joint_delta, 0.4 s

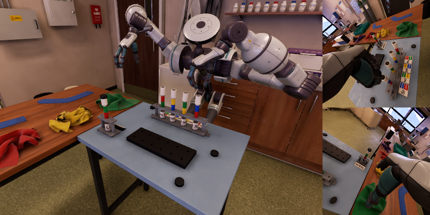R joints 20 134 36 119 102 -57 58, 658 -218 1151, 0 0 -100, 100 0 0, 119, tips 21 -14 152, 30 130 154, 6 130 155. L joints 124 63 -55 115 98 -84 10, 650 235 1114, 0 0 -100, -71 70 0, 25, tips 21 -33 153, 34 -77 155, 9 -80 154. Torso joints 286. Camera 1387 544 1374, -73 -52 -45, -59 81 1

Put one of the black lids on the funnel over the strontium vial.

R501499500500500499499500 L472517492521491531500485t502485496i499508498m500506498
